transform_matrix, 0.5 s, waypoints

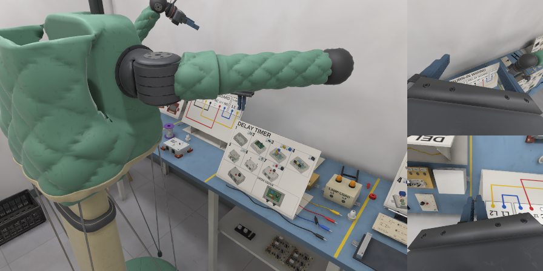R 708 -99 284, 0 -1 -100, -24 97 -1, 8. L 728 244 656, 74 -45 -51, -56 -82 -9, 110. Base. Camera -373 -815 840, 65 59 -49, 67 -74 -1
right matrix: -0.970 -0.245 0.004 0.708 -0.245 0.969 -0.008 -0.099 -0.002 -0.009 -1.000 0.284; gripper: 0.008
left matrix: 0.374 -0.564 0.736 0.728 -0.352 -0.821 -0.450 0.244 0.858 -0.091 -0.505 0.656; gripper: 0.110
base: 0.000 0.000 0.000

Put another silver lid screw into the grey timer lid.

right matrix: -0.870 -0.494 0.000 0.596 -0.494 0.870 -0.006 0.058 0.003 -0.005 -1.000 0.266; gripper: 0.000
left matrix: 0.373 -0.564 0.737 0.728 -0.353 -0.821 -0.450 0.245 0.858 -0.092 -0.505 0.656
